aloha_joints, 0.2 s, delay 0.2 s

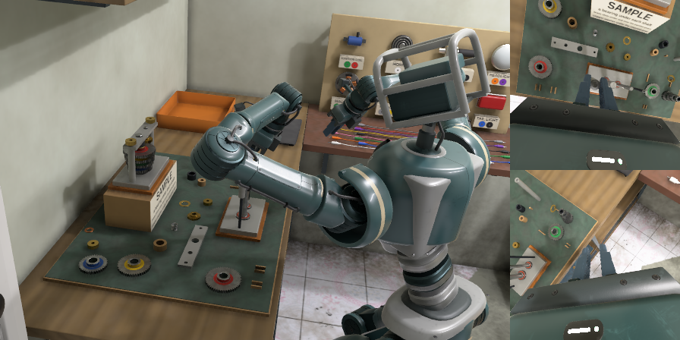R joints 126 44 -99 128 -94 83 84, 422 -138 220, 56 0 -83, 0 -100 1, 18. L joints 135 55 -103 129 -79 103 110, 366 253 235, 32 29 -90, 67 -74 0, 17. Torso joints 284. Base. Camera -514 1008 825, 66 -59 -46, -64 -77 8
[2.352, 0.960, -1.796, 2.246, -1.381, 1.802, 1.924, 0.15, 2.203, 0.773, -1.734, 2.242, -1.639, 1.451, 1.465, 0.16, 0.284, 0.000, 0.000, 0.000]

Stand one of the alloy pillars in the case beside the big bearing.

[2.242, 0.986, -1.885, 2.358, -1.534, 1.701, 2.017, 0.00, 2.203, 0.773, -1.735, 2.243, -1.639, 1.451, 1.466, 0.16, 0.285, 0.000, 0.000, 0.000]
